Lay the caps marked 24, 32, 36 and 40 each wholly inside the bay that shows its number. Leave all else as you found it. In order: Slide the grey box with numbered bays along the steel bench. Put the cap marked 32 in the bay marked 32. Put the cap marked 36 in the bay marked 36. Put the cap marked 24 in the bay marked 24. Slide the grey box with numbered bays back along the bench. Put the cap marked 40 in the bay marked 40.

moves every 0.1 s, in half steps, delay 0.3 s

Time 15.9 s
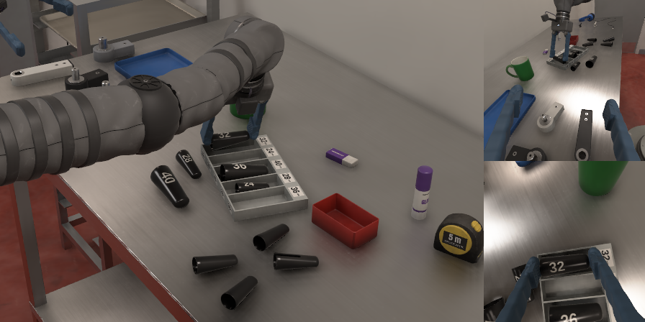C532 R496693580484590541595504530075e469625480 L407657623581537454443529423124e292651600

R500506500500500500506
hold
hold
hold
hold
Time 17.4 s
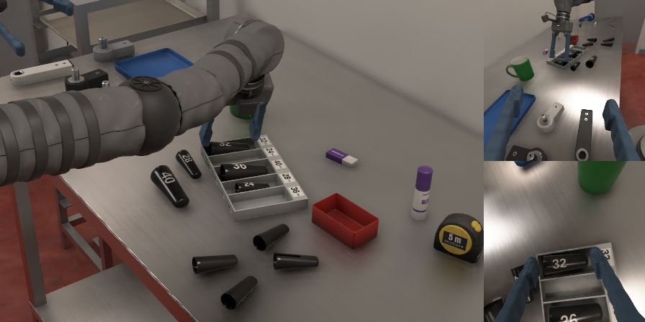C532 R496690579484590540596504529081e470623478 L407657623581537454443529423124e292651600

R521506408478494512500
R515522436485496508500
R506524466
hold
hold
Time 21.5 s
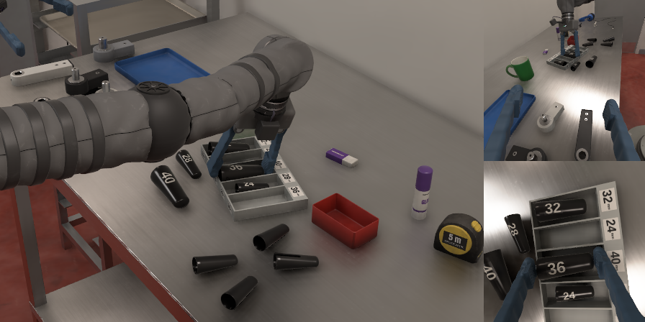C532 R501698559474594524593518531090e473624475 L407657623581537454443529423124e292651600

R500502500
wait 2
R500482500
R501460498
R505432491
R509422476501500498500e533464453
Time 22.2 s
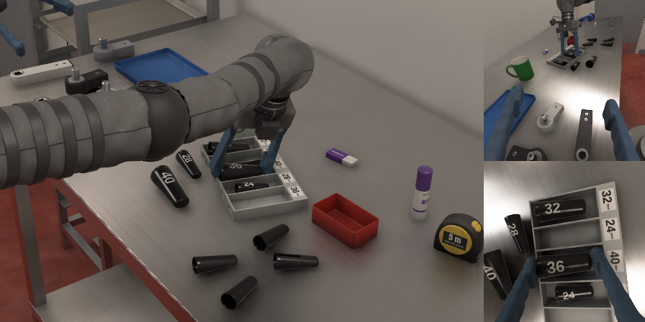C532 R501698559474594524593518531082e473624475 L407657623581537454443529423124e292651600

R521440444503500490500
R532468414505500485500
R539494397508500481500
R536510400508500481500
R524528426
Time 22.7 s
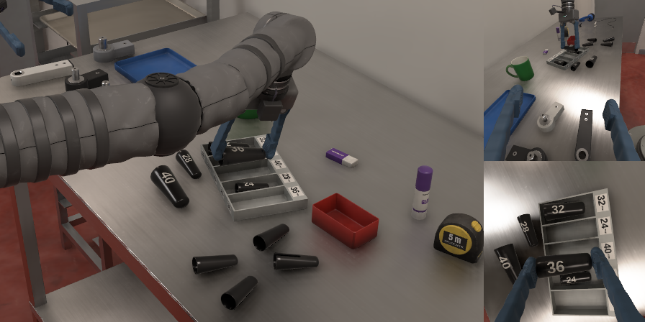C532 R503686554478594525594514531082e481618461 L406657623581537454443529423124e292651600

R513538456
R505532483
R502518494
hold
hold
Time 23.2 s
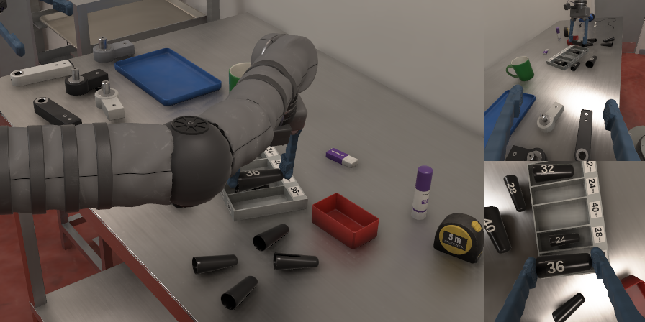C532 R509689538487595528595504531082e486621442 L407657623581537454443529423124e292651600

hold
R498510501
R498520501501502498500
R498526501
R498524499
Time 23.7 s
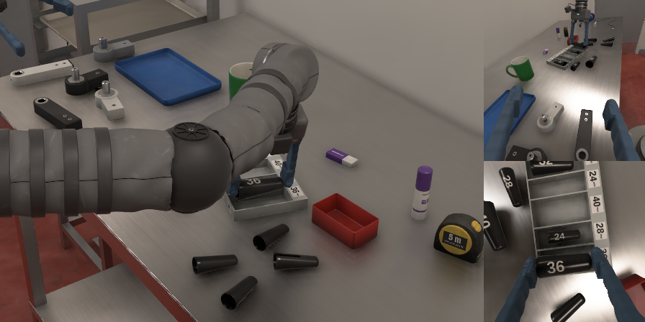C532 R509691538487595528595503531082e486621442 L407657623581537454443529423124e292651600

R500518500
R500512500500500500510
R500506500500500500505
hold
hold
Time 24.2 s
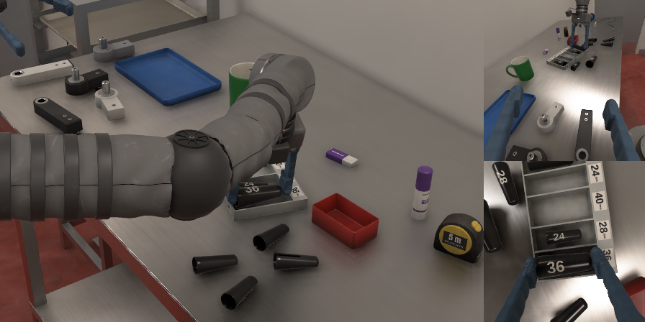C532 R509695538488595528595503531082e486624442 L407657623581537454443529423124e292651600

hold
hold
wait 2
R500480500
R499462502498500499477
R499446510494500498500
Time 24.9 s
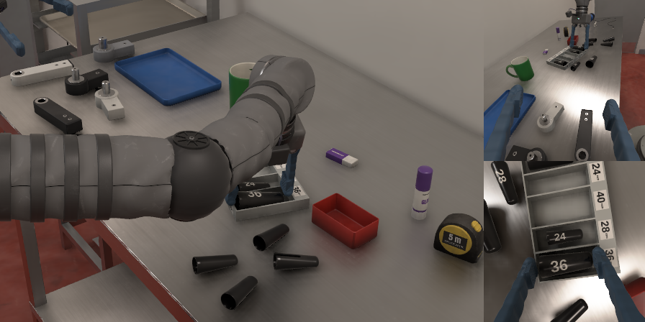C532 R509696538488595528595503531087e486624442 L407657623581537454443529423124e292651600

R496448520486500498500
R495464532474500496500
R493480538464500493500
R493494538459500492500
R494502534459502492500
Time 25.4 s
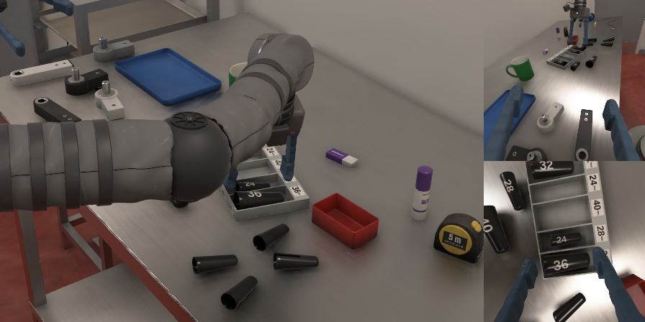C532 R508687540489597522595504530072e485617448 L407657623581537454443529423124e292651600

R494514527471502493500
R496524522
R497524511
hold
hold
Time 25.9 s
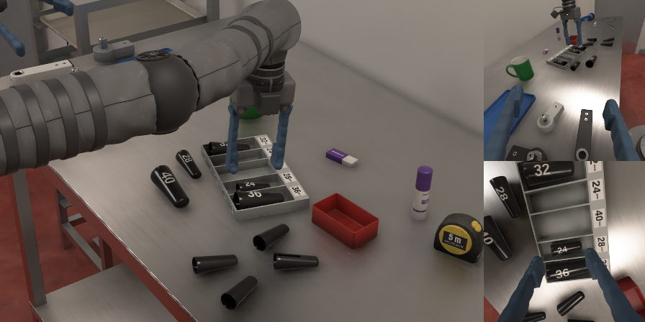C532 R507688547493600499596507528064e474613474 L407657623581537454443529423124e292650600

hold
hold
R504518501500498500500
R504534501
R504544501
R502542501500498500500
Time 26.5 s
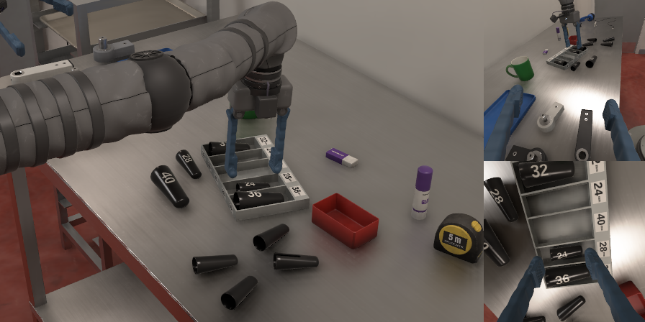C532 R507690548493600498596507528064e473614475 L407657623581537454443529423124e292651600

R502534501
R502528501
R500520500
R500512500
hold
